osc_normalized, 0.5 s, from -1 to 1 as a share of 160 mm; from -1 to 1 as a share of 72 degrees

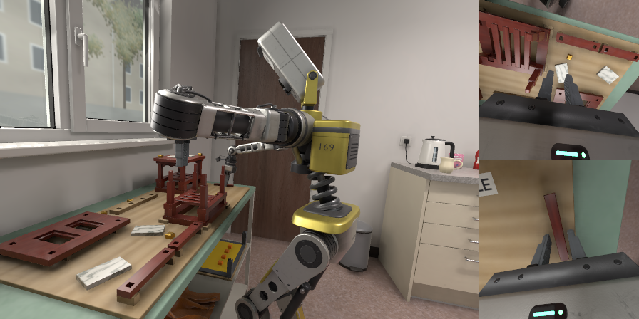R 616 -232 28, 15 9 -98, 52 -85 0, 32. L 300 339 244, 0 0 -100, -42 91 0, 22. Base. Camera -289 789 357, 62 -78 -13, -78 -62 5

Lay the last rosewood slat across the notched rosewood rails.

[0.000, -0.001, -0.006, 0.000, 0.000, 0.000, 1.00, 0.000, 0.000, 0.000, 0.000, 0.000, 0.000, 0.60, 0.000, 0.000, 0.000]
